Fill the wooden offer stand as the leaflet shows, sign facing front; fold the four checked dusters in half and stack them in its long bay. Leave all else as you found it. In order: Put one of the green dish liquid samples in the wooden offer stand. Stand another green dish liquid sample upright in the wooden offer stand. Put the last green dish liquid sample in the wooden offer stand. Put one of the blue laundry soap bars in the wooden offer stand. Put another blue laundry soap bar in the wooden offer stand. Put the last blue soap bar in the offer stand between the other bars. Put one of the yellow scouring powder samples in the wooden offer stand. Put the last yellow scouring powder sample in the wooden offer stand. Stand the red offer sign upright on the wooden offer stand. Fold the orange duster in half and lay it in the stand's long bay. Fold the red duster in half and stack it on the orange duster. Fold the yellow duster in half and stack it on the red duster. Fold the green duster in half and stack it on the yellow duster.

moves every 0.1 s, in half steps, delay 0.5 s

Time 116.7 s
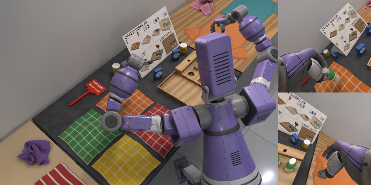C551 R614763583500600500444500583048t515515625i524578626m506578625r490540566e668752513 L481762493500600500545500411015t515470624i524441626m506440626r490457556e461752414

L579500533500514500500e520480563
L577500532500514500500
L577498532500516498500
L577500532500516498500
L579500535502514500500
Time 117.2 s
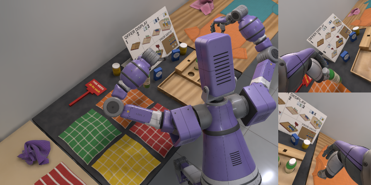C551 R614763583500600500444500583048t515515625i524578626m506578625r490540566e668752513 L502762502500600500532500405015t515470624i524441626m506439626r490457556e463747430

L577500534502514500500e539480559
L573500531500514500500
L569500531500512498500
L565502530500510498500
L559502529500510500500
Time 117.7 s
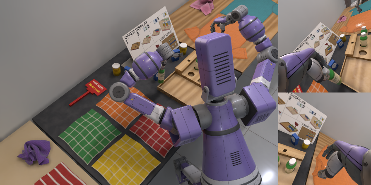C551 R614763583500600500444500583048t515515625i524578626m506578625r490540566e668752513 L525762512500600500517500402015t515470624i524441626m506439626r490457556e470743448

L556502528500508500500
L553504529500508500500
L549504529502506500500e535492530
L547504528502506498500e535494528
L548504526500506498500e537496528
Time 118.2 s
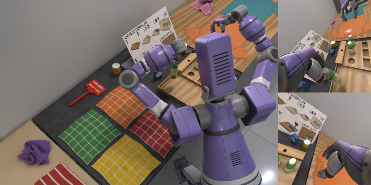C551 R614763583500600500444500583048t515515625i524578626m506578625r490540566e668752513 L545762521500600500506500400015t515470624i524441626m506439626r490457556e481739463

L548506526500506500500
L545506528502506500500
L542508525
L534510521500504500500
L527514520
